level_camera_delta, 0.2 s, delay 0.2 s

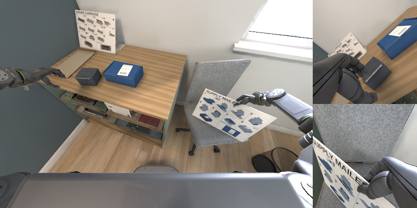R 525 567 401, -51 86 -6, 31 25 92, 0, tips 13 34 104, 15 45 105, 4 43 104, -10 39 102, -23 41 92. L -507 378 415, 8 95 30, -24 31 -92, 45, tips 12 -11 105, 17 -67 105, 3 -68 105, -11 -68 102, -23 -70 92. Base. Head 0 54. Camera 1339, 0 82 58, 100 0 0

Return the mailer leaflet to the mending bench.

R494409488500499501500t500523488i502484492m500495497r501498499l500500500 L500500500500500500501t500500500i500500500m500500500r500500500l500500500 E500499
